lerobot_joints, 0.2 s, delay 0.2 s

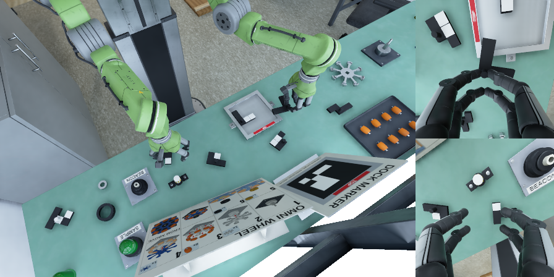R joints -9 -28 67 54 144 115 -86, 435 -131 889, -1 3 -100, -53 -85 -2, 58, tips 18 -37 147, 18 37 147, -18 37 146, -18 -36 146. L joints 23 3 23 73 44 -124 14, 472 356 874, 0 -2 -100, -99 12 0, 8, tips 18 11 146, 18 -13 146, -18 -6 144, -18 6 144. Torso joints 831. Base. Camera 759 -132 1589, -40 17 -90, 48 88 -5
{"right_j1.pos": -9.4, "right_j2.pos": -28.0, "right_j3.pos": 67.1, "right_j4.pos": 54.1, "right_j5.pos": 143.7, "right_j6.pos": 114.5, "right_j7.pos": -86.5, "right_grip.pos": 46, "right_thumb_x.pos": 18.4, "right_thumb_y.pos": -36.8, "right_thumb_z.pos": 146.6, "right_index_x.pos": 18.4, "right_index_y.pos": 36.9, "right_index_z.pos": 146.8, "right_middle_x.pos": -18.4, "right_middle_y.pos": 36.5, "right_middle_z.pos": 146.3, "right_ring_x.pos": -18.4, "right_ring_y.pos": -36.5, "right_ring_z.pos": 146.3, "left_j1.pos": 22.5, "left_j2.pos": 3.3, "left_j3.pos": 23.0, "left_j4.pos": 72.8, "left_j5.pos": 43.9, "left_j6.pos": -123.6, "left_j7.pos": 13.9, "left_grip.pos": 6, "left_thumb_x.pos": 18.4, "left_thumb_y.pos": 10.8, "left_thumb_z.pos": 146.4, "left_index_x.pos": 18.4, "left_index_y.pos": -12.9, "left_index_z.pos": 146.3, "left_middle_x.pos": -18.4, "left_middle_y.pos": -6.0, "left_middle_z.pos": 143.8, "left_ring_x.pos": -18.4, "left_ring_y.pos": 6.0, "left_ring_z.pos": 143.8, "t1.pos": 830.6, "forward.pos": 0.0, "left.pos": 0.0, "turn_left.pos": 0.0}

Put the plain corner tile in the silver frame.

{"right_j1.pos": 8.9, "right_j2.pos": -26.8, "right_j3.pos": 66.9, "right_j4.pos": 53.7, "right_j5.pos": 141.8, "right_j6.pos": 115.6, "right_j7.pos": -87.2, "right_grip.pos": 46, "right_thumb_x.pos": 18.4, "right_thumb_y.pos": -36.9, "right_thumb_z.pos": 146.6, "right_index_x.pos": 18.4, "right_index_y.pos": 37.2, "right_index_z.pos": 146.1, "right_middle_x.pos": -18.4, "right_middle_y.pos": 36.8, "right_middle_z.pos": 146.3, "right_ring_x.pos": -18.4, "right_ring_y.pos": -36.8, "right_ring_z.pos": 146.3, "left_j1.pos": 17.1, "left_j2.pos": -3.1, "left_j3.pos": 25.7, "left_j4.pos": 75.3, "left_j5.pos": 43.6, "left_j6.pos": -122.3, "left_j7.pos": 32.1, "left_grip.pos": 0, "left_thumb_x.pos": 18.4, "left_thumb_y.pos": 2.7, "left_thumb_z.pos": 143.4, "left_index_x.pos": 18.4, "left_index_y.pos": -2.1, "left_index_z.pos": 142.3, "left_middle_x.pos": -18.4, "left_middle_y.pos": -2.1, "left_middle_z.pos": 141.9, "left_ring_x.pos": -18.4, "left_ring_y.pos": 2.1, "left_ring_z.pos": 141.9, "t1.pos": 830.6, "forward.pos": 0.0, "left.pos": 0.0, "turn_left.pos": 0.0}
